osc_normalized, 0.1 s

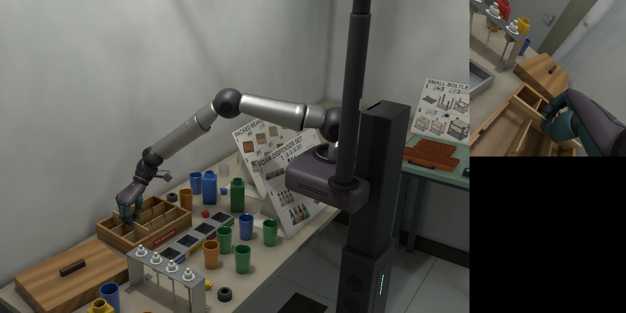R 585 443 83, 1 11 -99, -5 99 11, 0, tips 16 39 124, 24 54 125, 7 53 125, -10 43 56, -21 40 52. Base. Camera -637 1313 1026, 59 -69 -43, -76 -65 0

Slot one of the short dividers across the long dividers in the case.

[0.001, 0.002, -0.020, 0.000, 0.000, 0.000, 0.99, 0.000, 0.000, 0.000, 0.000, 0.000, 0.000, 0.000, 0.000, 0.000, 0.000, 0.000, 0.000, 0.000, 0.000, 0.000, 0.000, 0.000, 0.000]
